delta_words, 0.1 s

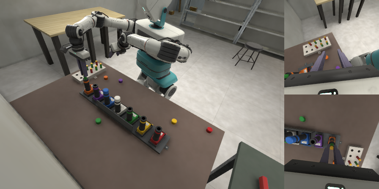R -313 557 714, 1 100 -1, -80 2 60, 16. L -155 521 917, -41 75 52, 79 0 61, 50. Base. Camera 747, 7 70 71, 100 -9 0

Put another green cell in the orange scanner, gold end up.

R down 22 tipaway 0 close 16 L right 0 B500500500
